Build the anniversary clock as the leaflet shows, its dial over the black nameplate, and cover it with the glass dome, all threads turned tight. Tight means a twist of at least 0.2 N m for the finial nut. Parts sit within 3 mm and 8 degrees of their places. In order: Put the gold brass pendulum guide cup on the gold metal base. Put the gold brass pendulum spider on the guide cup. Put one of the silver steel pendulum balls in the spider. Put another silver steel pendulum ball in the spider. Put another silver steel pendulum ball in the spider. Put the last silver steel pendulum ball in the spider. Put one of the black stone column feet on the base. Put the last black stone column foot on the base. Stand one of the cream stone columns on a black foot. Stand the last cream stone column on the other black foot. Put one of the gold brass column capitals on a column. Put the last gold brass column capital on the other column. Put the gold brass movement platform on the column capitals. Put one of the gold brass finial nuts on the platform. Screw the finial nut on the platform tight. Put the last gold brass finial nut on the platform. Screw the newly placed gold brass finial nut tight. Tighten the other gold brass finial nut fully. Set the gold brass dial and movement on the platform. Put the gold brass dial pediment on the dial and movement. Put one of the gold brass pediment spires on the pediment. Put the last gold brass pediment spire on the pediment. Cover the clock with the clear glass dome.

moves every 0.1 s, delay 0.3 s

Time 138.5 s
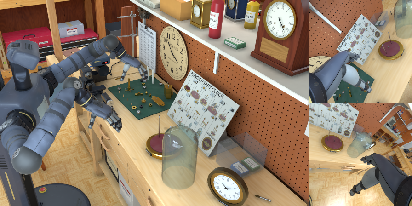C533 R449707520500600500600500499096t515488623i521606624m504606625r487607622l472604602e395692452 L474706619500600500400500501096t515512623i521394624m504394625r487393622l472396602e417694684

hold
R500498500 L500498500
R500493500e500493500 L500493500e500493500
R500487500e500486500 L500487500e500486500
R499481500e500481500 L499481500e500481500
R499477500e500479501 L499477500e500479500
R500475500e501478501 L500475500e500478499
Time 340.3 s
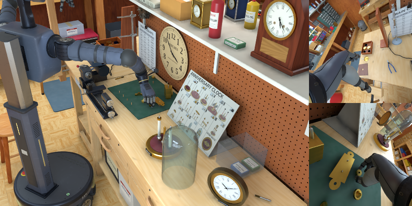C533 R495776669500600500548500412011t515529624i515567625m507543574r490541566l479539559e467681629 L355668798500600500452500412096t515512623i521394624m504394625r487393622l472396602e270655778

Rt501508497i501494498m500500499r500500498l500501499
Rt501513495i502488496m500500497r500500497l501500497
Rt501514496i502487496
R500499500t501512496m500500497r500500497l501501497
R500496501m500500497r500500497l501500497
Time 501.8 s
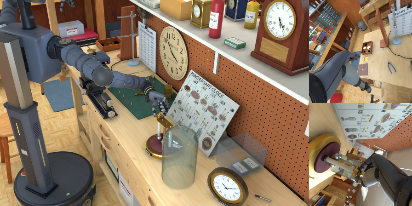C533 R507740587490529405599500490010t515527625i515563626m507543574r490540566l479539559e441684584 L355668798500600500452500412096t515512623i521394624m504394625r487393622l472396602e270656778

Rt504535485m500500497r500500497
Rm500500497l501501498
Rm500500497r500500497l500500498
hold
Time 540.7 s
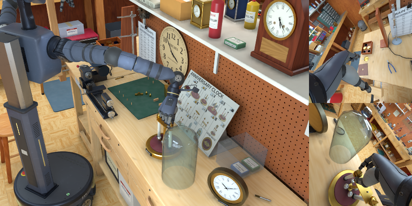C533 R520738564501600500458500409015t514525625i516566624m507545563r490543556l478542551e453666600 L355668798500600500452500412096t515512623i521394624m504394625r487393622l472396602e270656778

R500499499500458500500t501499500i500501500m500499505r500499502l500499501
R499499500500453500500t500499500
R499499500500451500500
R500500501500450500500m500500502r500499502l500500501
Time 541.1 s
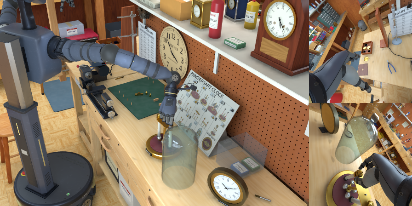C533 R520738563500600500485500401015t514525624i516566625m507545563r490543556l478542551e450661597 L355668798500600500452500412096t515512623i521394624m504394625r487393622l472396602e270656778

R500500501501452500500t500501500m500499503r500497504l501499505
R500500500501458500500i499501500m500500505r500499506l501500504
R500500500500462500500m500499503
R500499500500465499500m500500502r500501503l500500502
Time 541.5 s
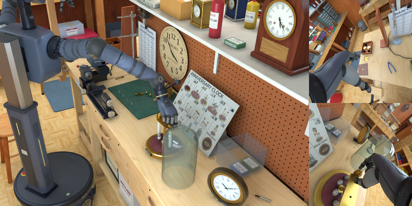C533 R520738564500600500556500417015t515525624i516567625m507544568r490542558l478541552e437650588 L355668798500600500452500412096t515512623i521394624m504394625r487393622l472396602e270656778

R500499499500468499500m499500502r500500502
R500500499500469500500r500500502l500500502
R500500500500468500500l500500501
R500500500500467500500m500501501r500500501l500500501
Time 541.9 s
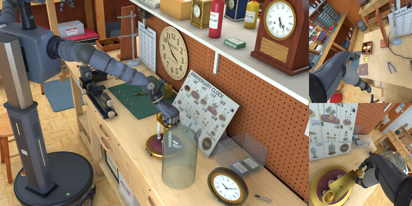C533 R520738564500600500592500460015t515525624i515568625m507543572r490541564l478541557e426653579 L355668798500600500452500412096t515512623i521394624m504394625r487393622l472396602e270656778

R500500500500466500500
R500500501499463500500
R501500501499459500500l501499501e524537514
R500500500500463500500
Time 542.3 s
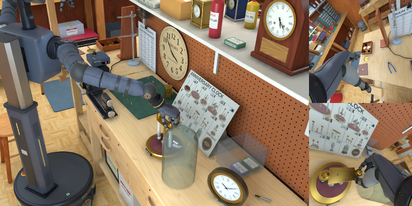C533 R520738564500600501600500508016t515525624i515569625m506543574r490541565l478540558e419671571 L355668797500600500452500412096t515512623i521394624m504394625r487393622l472396602e270656778

R500501500500479500500
R500500500499493500500
hold
Rt500505500i500495500
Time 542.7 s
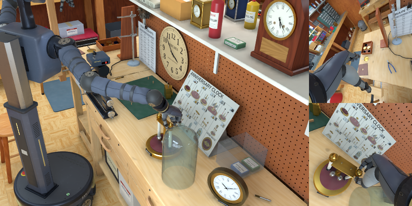C533 R520738564500600501582499558016t515525624i515569625m506543574r490541566l479539559e428686576 L355668798500600500452500412096t515512623i521394624m504394625r487393622l472396602e270655778

hold
Ri500495500
Rt500499500i500499500
Rt501505499i501495499
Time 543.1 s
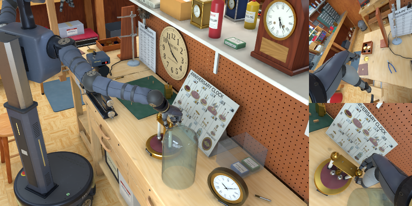C533 R520738564500600500580500560013t515527624i515567625m506543574r490541566l479539559e430686577 L354668798500600500452500412096t515512623i521394624m504394625r487393622l472396602e270656778

Rt501510497i501491497m500500497r500500497l500500498
R499500500500506500500t501513496i502487496
R500500500500522500500m500500497l501500497
R500499499500536500500t502512497m500500497r500500497e469480482
R499499500500539499500t502513497m500500497l501501498
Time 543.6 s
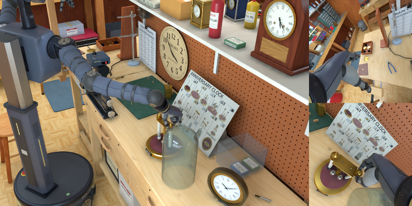C533 R520738564500600500580500560010t515529624i515564625m506544573r490541565l479539559e430686577 L355668798500600500452500412096t515512623i521394624m504394625r487393622l472396602e270656778

R499499500500536499500m500500497r500500497l500500498
R500500500501533500500m500500497r500500497l500500498
R500500500501532500500
R500499500500532500500m500500497r499501497l500501498
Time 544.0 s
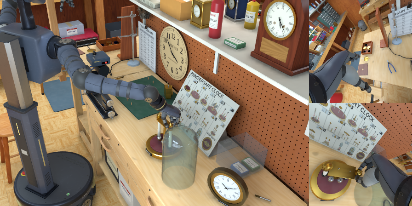C533 R520738564500600499598500519009t515530624i516564625m506544569r491540561l479540556e420679571 L354668798500600500452500412096t515512623i521394624m504394625r487393622l472396602e270656778

R500500500500532500500
R500500500500534499500m500500497l500501498
R500499500500537499500
R500499499501540500500m500501498r500501499l500501499
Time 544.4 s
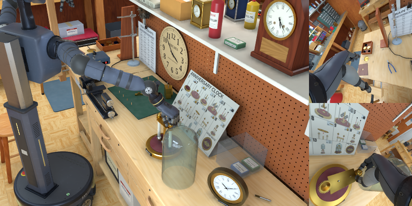C533 R520738564500600500595500470009t515530624i516564625m506544566r490541559l479540553e422661574 L355668798500600500452500412096t515512623i521394624m504394625r487393622l472396602e270656778

R500500499501544500500
R500500499500548500500
R500499499500551500500r500501499
R500499499500551500500
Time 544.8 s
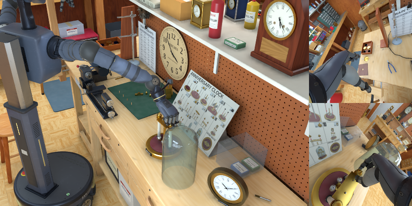C533 R520738564500600500559500419009t515529624i516564625m506544563r490542557l478541551e434652585 L355668798500600500452500412096t515512623i521394624m504394625r487393622l472396602e270656778

R500500499500548500500
R500499499500544500500
R499499499501529501500
hold
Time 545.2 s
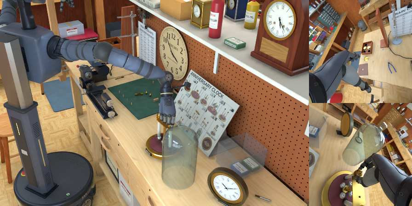C533 R520738564501600500497500400010t514529624i516563625m506545562r490542556l478542551e445658592 L355668798500600500452500412096t515512623i521394624m504394625r487393622l472396602e270656778

R499499500500502500500
hold
hold
Rt503511497i501492498
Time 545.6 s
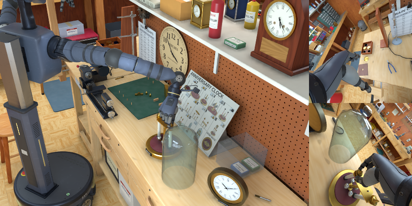C533 R520738564500600500456500410010t514529624i516563625m506545562r490543556l478542551e454668600 L355668798500600500452500412096t515512623i521394624m504394625r487393622l472396602e270656778

Rt501504499i500497499
Rt500499500i500501500
Rt500498500i500502500
Rt500498500i500503500
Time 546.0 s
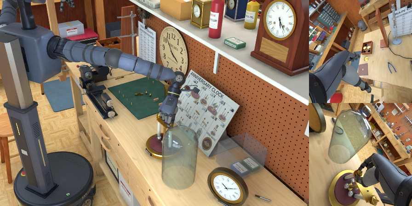C533 R520738564500600499455499411010t515529624i516563625m506545562r490543556l478542551e454668600 L355668798500600500452500412096t515512623i521394624m504394625r487393622l472396602e270656778

R500500500
Rt500499500i500501500
hold
R500500500500498500500
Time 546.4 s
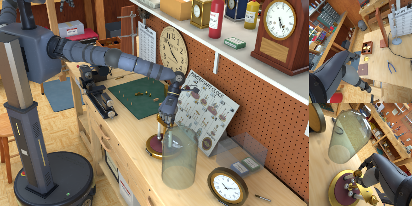C533 R520738564500600500455500411014t514526625i516565625m506545562r490543556l478542551e454668600 L355668798500600500452500412096t515512623i521394624m504394625r487393622l472396602e270656778

R500500500500483500500
R500499499500466500500i500501500m500499505r500498503l500500502
R499499499500456500500m500499506r500497503l500500503
R499499500501452500500
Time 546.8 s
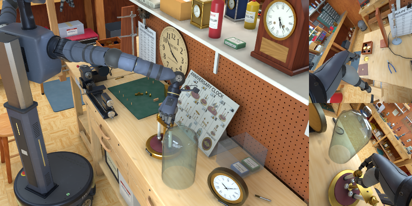C533 R520738564500600500460500409015t514525625i516566625m506545562r490543556l478542551e454668599 L355668798500600500452500412096t515512623i521394624m504394625r487393622l472396602e270656778

R500499501501450500500r500500502
R500500501500450500500m500500502r500500502l501498503
R500500500500453499500i499501500m500499503r500500505l501498503
R500500500501459499500m500499503
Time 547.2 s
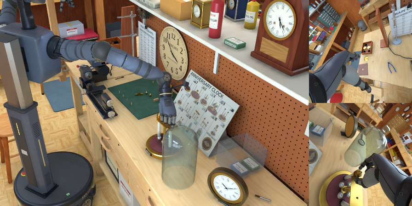C533 R520738564500600500526500403016t514525625i516567625m506544568r490540559l478542554e442655590 L354668798500600500452500412096t515512623i521394624m504394625r487393622l472396602e270656778

R500500500500462499500m500500502r500501503l500499503
R501500500500465499500m500500502r500500502l500500502
R501499499500468500500m500500502r500500502
R500500499500468500500m500500502l500500501
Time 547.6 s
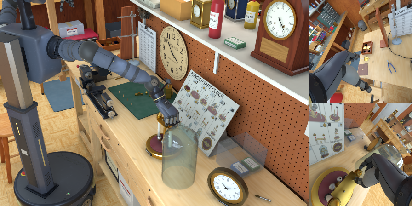C533 R520738564500600500581500441015t515525624i515568625m506543571r490540564l479540557e429652581 L355668798500600500452500412096t515512623i521394624m504394625r487393622l472396602e270656778

R500500500500467500500m500501502
R500500500500467500500
R500500500499466500500
R500500500499463500500e513542507
